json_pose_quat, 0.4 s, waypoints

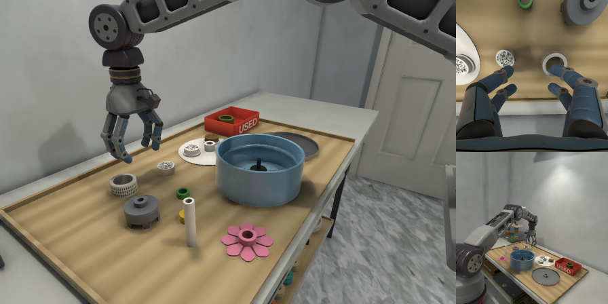R 993 292 93, -1 0 -100, 1 100 0, 59, tips 18 -37 147, 18 38 147, -18 37 147, -18 -37 146. Base. Camera 509 640 362, 50 -75 -44, -83 -56 1
{"arm": {"position": [0.993, 0.292, 0.093], "rotation": [0.003, -0.003, -1.000, 0.001], "gripper": 0.059, "thumb": [0.018, -0.037, 0.147], "index": [0.018, 0.038, 0.147], "middle": [-0.018, 0.037, 0.147], "ring": [-0.018, -0.037, 0.146]}, "base": [0.000, 0.000, 0.000]}

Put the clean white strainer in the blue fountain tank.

{"arm": {"position": [0.988, 0.344, 0.079], "rotation": [0.003, -0.003, -1.000, 0.000], "index": [0.018, 0.037, 0.147], "ring": [-0.018, -0.037, 0.147]}}
